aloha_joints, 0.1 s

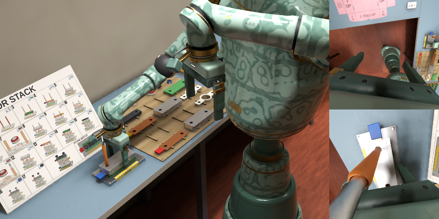R joints 38 20 -38 58 65 -96 27, 499 -259 40, 0 0 -100, 36 -93 0, 70. L joints 132 47 -110 99 158 -119 89, 427 255 527, 0 0 -100, 0 -100 0, 110. Torso joints 474. Base. Camera 880 987 1068, -36 -76 -54, -88 47 -8
[2.307, 0.820, -1.923, 1.725, 2.754, -2.069, 1.548, 1.00, 0.658, 0.351, -0.666, 1.012, 1.139, -1.680, 0.463, 0.63, 0.474, 0.000, 0.000, 0.000]

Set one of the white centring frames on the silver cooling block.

[2.307, 0.820, -1.923, 1.725, 2.754, -2.069, 1.548, 1.00, 0.654, 0.358, -0.663, 1.038, 1.149, -1.701, 0.480, 0.63, 0.474, 0.000, 0.000, 0.001]
